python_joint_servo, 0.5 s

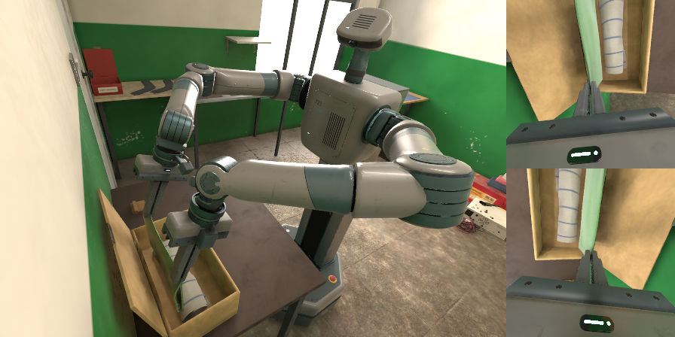R joints 96 12 -96 75 -103 77 -26, 779 -9 217, 37 1 -93, 93 2 37, 4. L joints 106 32 -112 87 -95 65 -32, 774 211 217, 37 1 -93, -93 -2 -37, 4. Torso joints 735. Base. Camera 850 526 739, -50 -65 -58, -83 55 10
right.servo_j([1.682, 0.209, -1.679, 1.315, -1.790, 1.336, -0.446])
right.gripper.move(0.004)
left.servo_j([1.848, 0.564, -1.951, 1.517, -1.653, 1.139, -0.559])
left.gripper.move(0.004)
torso.move(0.735)
base.move(0.000, 0.000, 0.000)

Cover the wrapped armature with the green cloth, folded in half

right.servo_j([1.621, 0.202, -1.706, 1.298, -1.825, 1.295, -0.439])
right.gripper.move(0.000)
left.servo_j([1.791, 0.556, -1.987, 1.506, -1.685, 1.077, -0.539])
left.gripper.move(0.003)
